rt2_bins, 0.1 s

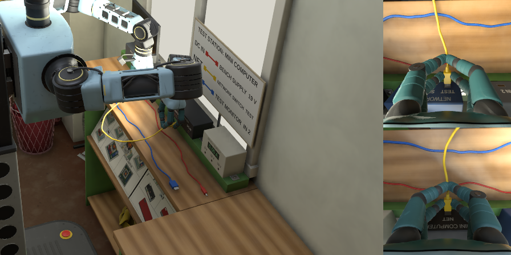R 441 -71 60, -7 0 -100, 1 100 0, 0, tips 19 -2 130, 19 6 131, -19 13 131, -19 -11 130. L 441 172 59, -5 -1 -100, 3 100 -1, 0, tips 19 3 129, 19 -5 131, -19 -11 131, -19 13 130. Base. Camera -293 -1398 1168, 42 69 -59, 88 -46 10

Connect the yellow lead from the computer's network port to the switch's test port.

0 128 128 128 128 128 128 255 128 128 128 128 128 128 128 128 128 128 128 128 128 128 128 128 128 128 255 128 128 128 128 128 128 128 128 128 128 128 128 128 128 128
